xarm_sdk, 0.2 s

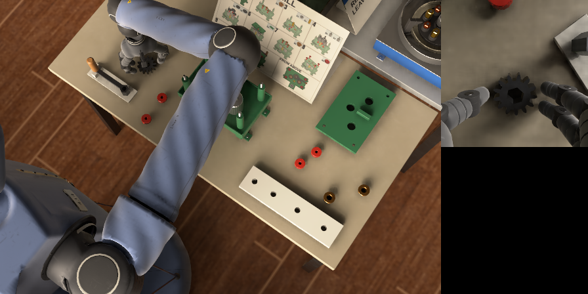R 638 230 785, -1 0 -100, -76 65 1, 72, tips 0 -48 176, 15 46 178, -15 47 178. Base. Camera 196 -504 2509, 19 20 -96, 59 -81 -5
arm.set_servo_cartesian([638.2, 229.9, 784.9, 179.6, -0.1, -130.8])
arm.set_gripper_position(402)
arm.move_thumb(0.0, -47.9, 176.5)
arm.move_index(15.2, 46.5, 177.8)
arm.move_middle(-15.2, 46.7, 178.2)
base.move(0.0, 0.0, 0.0)

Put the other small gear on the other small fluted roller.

arm.set_servo_cartesian([638.4, 230.2, 780.9, 179.7, 0.1, -130.7])
arm.set_gripper_position(406)
arm.move_thumb(0.0, -48.1, 176.5)
arm.move_index(15.2, 46.8, 177.9)
arm.move_middle(-15.2, 47.0, 178.2)
